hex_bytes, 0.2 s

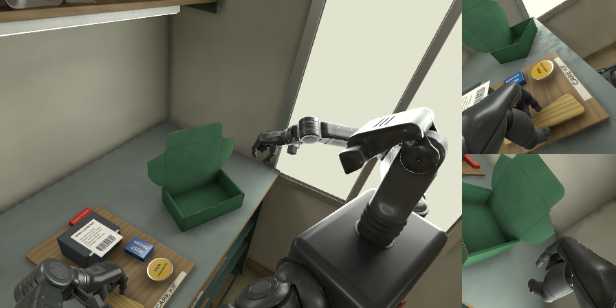R 197 603 841, -11 98 17, -90 -17 41, 14, tips 15 26 124, 15 67 126, 6 44 74, -10 40 66, -22 39 60. L -190 742 355, 16 98 -8, -43 0 -90, 18, tips 15 -23 124, 14 -69 125, 6 -44 69, -9 -40 62, -21 -39 56. Base. Camera 1621, 8 58 81, 99 -14 0

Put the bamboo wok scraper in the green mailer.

802806803800800800D9F8008008008008008008008008008008008008008008008307FE70C800800800F7D7FB8068007FB7FD8028017FF7DD8018017EC8017FF7F0800800800
